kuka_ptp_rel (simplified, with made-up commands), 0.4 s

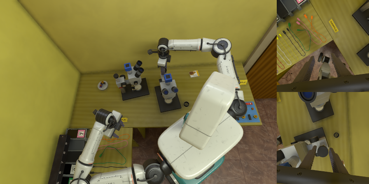R joints 111 34 -109 81 -71 86 6, 533 -205 268, 0 0 -100, 60 -80 0, 46. L joints 114 67 -88 124 -69 104 -91, 341 279 328, 0 0 -100, 50 -87 0, 60. Torso joints 375. Base. Camera 8 197 1240, 45 -14 -88, -56 -81 -16

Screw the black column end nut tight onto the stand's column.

R: PTP_REL {A1 -2.67, A2 0.81, A3 4.40, A4 0.26, A5 -2.95, A6 2.11, A7 -49.41}
L: PTP_REL {A1 -0.01, A2 -0.01, A3 0.00, A4 -0.08, A5 0.00, A6 0.02, A7 -0.07}
